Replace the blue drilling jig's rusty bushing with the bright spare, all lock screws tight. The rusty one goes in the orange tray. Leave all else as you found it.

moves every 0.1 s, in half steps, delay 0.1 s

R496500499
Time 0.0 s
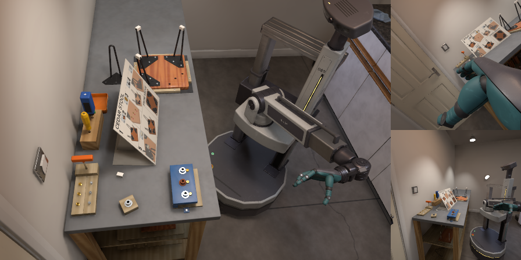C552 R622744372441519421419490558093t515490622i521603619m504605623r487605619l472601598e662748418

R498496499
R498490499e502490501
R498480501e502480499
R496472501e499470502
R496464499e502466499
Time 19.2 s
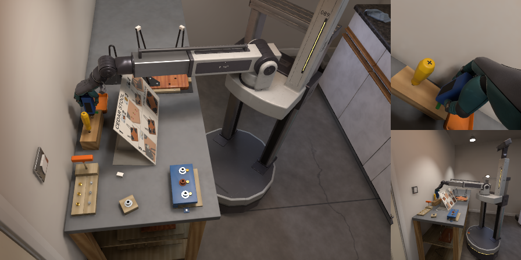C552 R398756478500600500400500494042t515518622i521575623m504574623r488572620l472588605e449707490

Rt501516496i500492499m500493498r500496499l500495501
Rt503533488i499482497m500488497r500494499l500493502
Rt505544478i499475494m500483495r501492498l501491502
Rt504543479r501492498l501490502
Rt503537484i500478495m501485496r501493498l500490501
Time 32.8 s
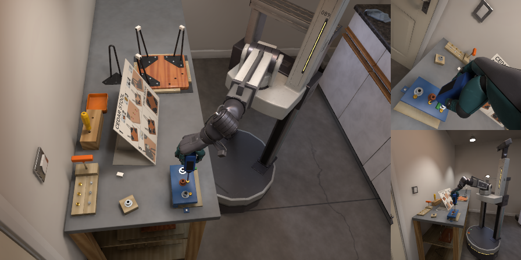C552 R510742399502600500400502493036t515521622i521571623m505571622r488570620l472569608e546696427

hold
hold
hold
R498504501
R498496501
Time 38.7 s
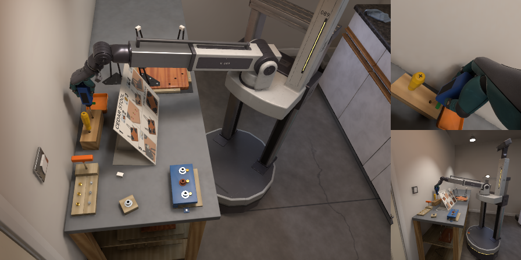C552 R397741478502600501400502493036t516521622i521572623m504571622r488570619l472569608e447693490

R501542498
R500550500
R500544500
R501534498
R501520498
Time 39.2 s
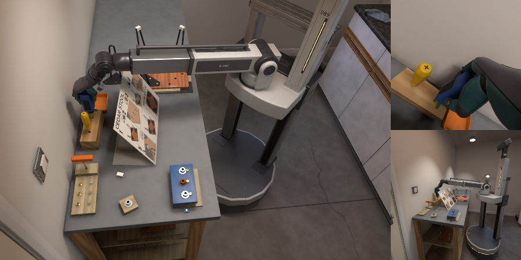C552 R397753478502600501400502493036t516521622i521572623m504571622r488570619l472569608e448703490

R501512498
hold
Rt502544480m500482493
hold
hold
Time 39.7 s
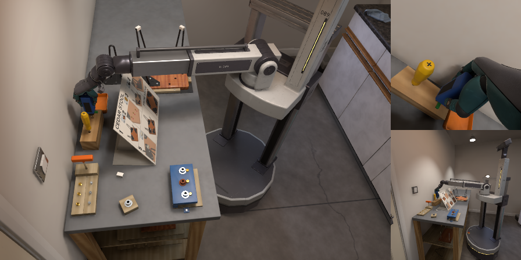C552 R397755478502600501400502493036t516521622i521572623m504571622r488570619l472569608e448706490

R500500500t501524493i499488498m500491497r500497499
Rt501500500i500501500m501500500r500499500
Rm500501500r500501500l500501500
Rt500500499i500501500m500501500
Ri500501500m500501500r500502500l500502500
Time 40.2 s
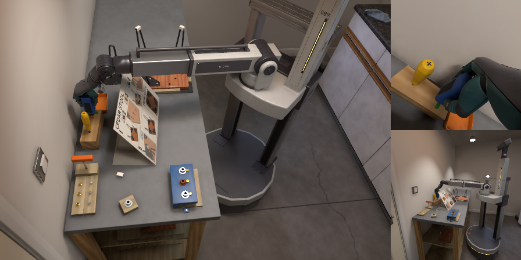C552 R397756478502600501400502493040t516518622i521573623m504573623r488571620l472569608e448706490

Rt500500499i500501500m500501500l500502500
Rt500496500i500505500m500504500r500505500l500506500
Rt499492500i500508500m500508500r500509500l500510499
Rt499492500i500511500m500511500r500511500l500512498
Rt499492500i500512500m500512500r500511500l500512497
Rr500508500l500509498
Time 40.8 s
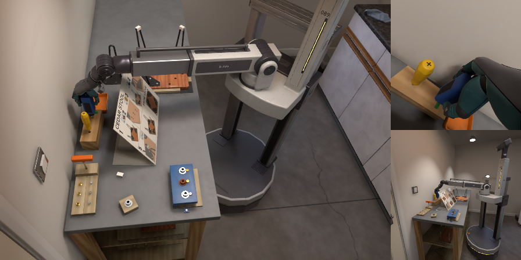C552 R397755478502600501400502493056t515511621i521582623m504581623r488581620l472580607e448706490

Ri500503500m500503500
R501492498i500499500
R501476498
R501458498
R500446500
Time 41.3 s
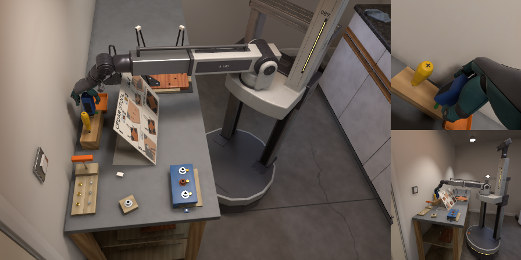C552 R397753478502600501400502493067t515507622i521589623m504588623r488588620l472589604e448704490

R500438500
R502438499499500502500
R506442500499500504500
R510454501498500506500
R510470501
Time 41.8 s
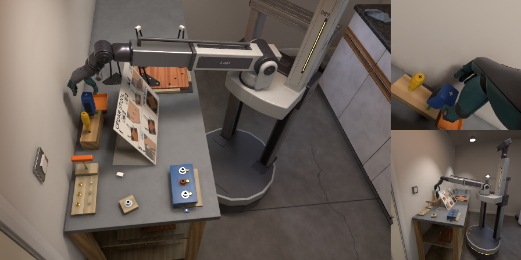C552 R398737478501600500400501493067t515507622i521588623m504588623r488588620l472589604e449691490

R506488500499500502500
hold
hold
R498500499
hold
hold
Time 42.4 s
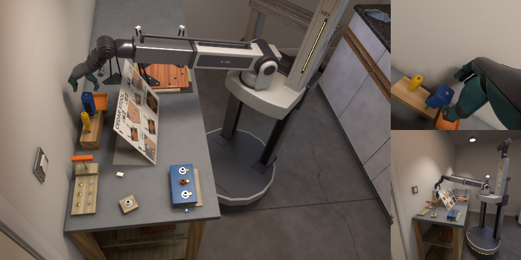C552 R399733479498600500400498493067t515507622i521588623m504588623r488588620l472589604e451688491

hold
R498500499
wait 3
Rm500499500
Rt500496501i498504499m500489498r500495500l500499500
Rt500491501i496510498m500470490r500479495l502485502
Rt500486500i495513496m501458477r502455480l505464497
Rt500487500i496511497m502462469r503452463l508451478
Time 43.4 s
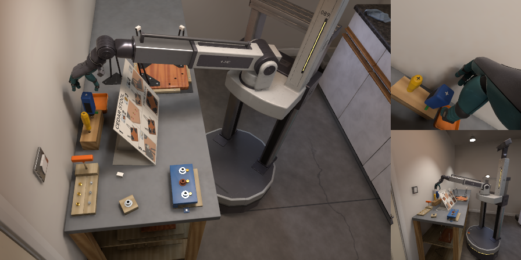C552 R399733479498600500400498493066t515500623i518595621m504567617r487574617l473579606e451688491

Rr505468466l508461466
Rm501492487
Rm501498494l502495485
Rm500499497r500499497l501499495
R508494488499494502500t500504500i500497501r500499497l501500498
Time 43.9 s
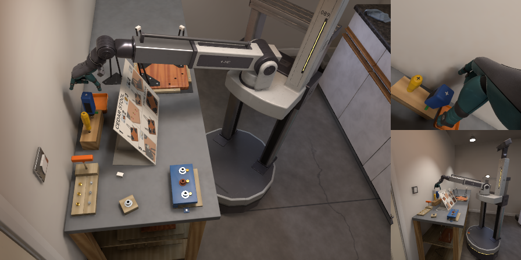C552 R399733479498600500400498493066t515489622i515603619m506537588r491532580l481533573e451688491

R525484470501486502500t500508500i500494502
R545472450505476505500t500510500i500491503l501500499
R559462435507468506500t500510499i500490502
R568458427507466506500t500509498i499490498
R574460427505466505500t500510491i499490492
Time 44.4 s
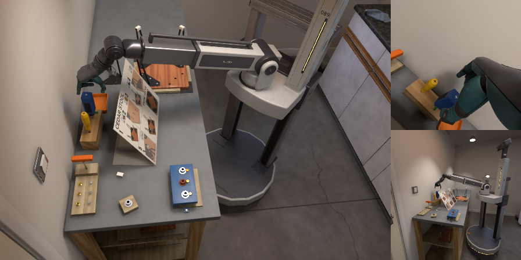C552 R409726467494600502404495473048t515502622i515592621m506536587r492531578l482532571e460684486

R580468427505464505500t500511486i500490487
R582478429505464505500t501509487i502491486
R586488430505464505500t501509491i502491491
R586500435505466505500t501509495i501490496
R588512435505466505500t501509497i501490499
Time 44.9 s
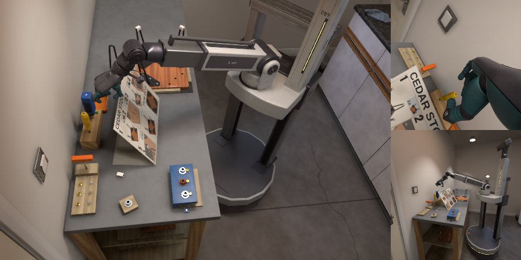C552 R432720448486599505418491443024t516518606i517577606m506536587r492531578l482532571e479679476

R588522437505466505500t501510498i501495500
R590532438505466504500t501504499i501495500
R586540443505468504500t500502500i500496500
R584546442503468503500
R581550446503470503500t500502500
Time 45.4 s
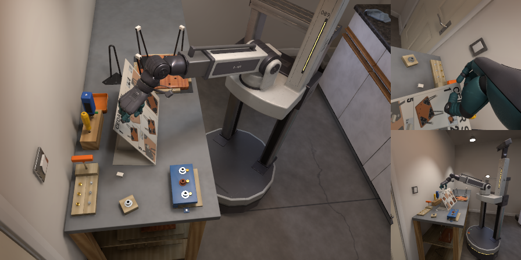C552 R456727432479598504440491421010t517527604i518567605m506536587r492531578l482532571e498686468

R581556448504470501500t500500499i500498499
R578558449504470501500t500504498i501493497m500499497r500499497l501499498
R576562450506470502500t500501500i500500499m501500500r500500499l501500500
R575564452505470504500i500502501m500500501l500500501
R573566452503472503500r500500501
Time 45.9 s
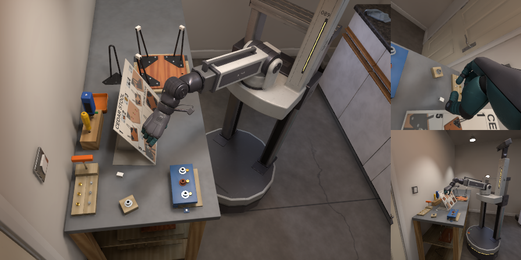C552 R478743418475597503465493407005t517530603i518564604m507536586r492531577l482532570e514698461

R573568454504472501500
R572572456506472502500
R570574457506472502500
R567574458503472503500
R564576462503472503500
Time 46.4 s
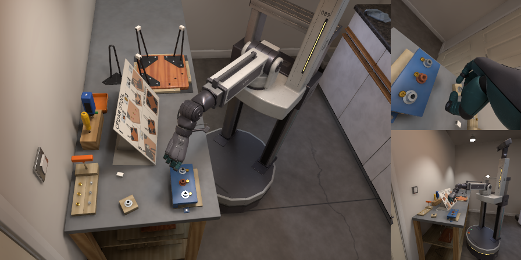C552 R498762406471596500491498400007t517529604i518566605m506536587r492531578l481532571e526712454

R556572470503476503500
R541560478501484502500
R524546488502490501500
R510536494
R501524498
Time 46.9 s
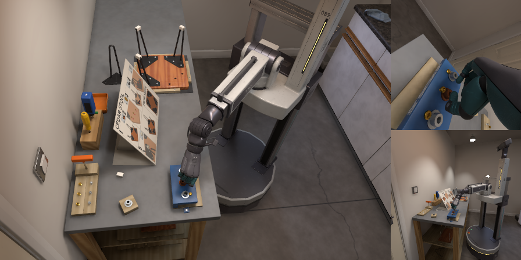C552 R510778400468595498507500400007t517529604i518566605m506536587r492531578l481532571e534726449

hold
hold
hold
R498508501
R497516503
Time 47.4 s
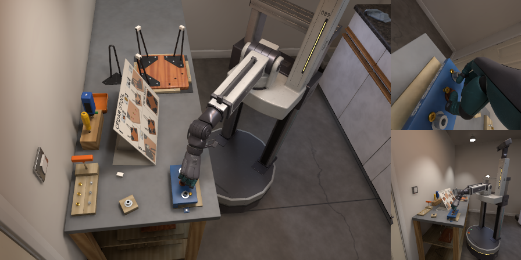C552 R510780400469595498507500400007t517529604i518566605m506536587r492531578l481532571e534728448

R495520503
R495520503
R498518501
R498514499
R498510499
